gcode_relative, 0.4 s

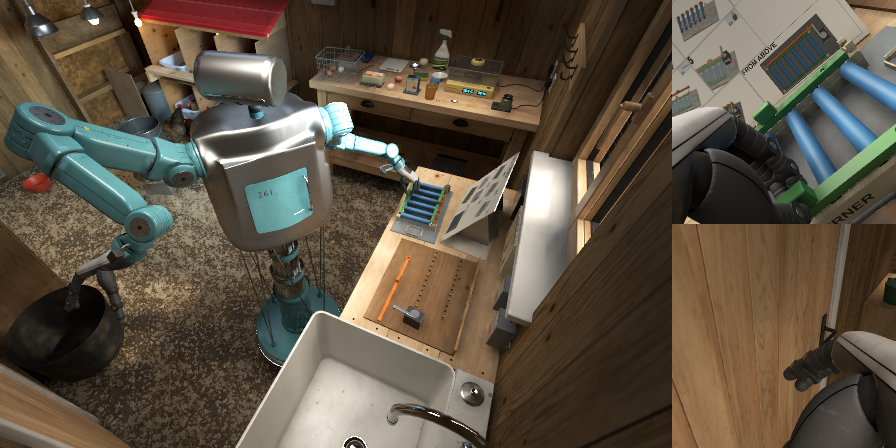R 352 -492 505, 50 -40 -77, -63 -78 0, 96, tips 15 -12 123, 21 106 124, 4 106 125. L -38 645 62, 7 5 -100, -76 -64 -8, 6, tips 15 -36 124, 25 -56 125, 8 -57 124. Base. Camera 919 -201 1139, -62 30 -72, 46 89 -2

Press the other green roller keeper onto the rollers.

T2 G91 G1 X0.5 Y-0.1 Z14.0 A0.0 B0.0 C0.0 S0.0
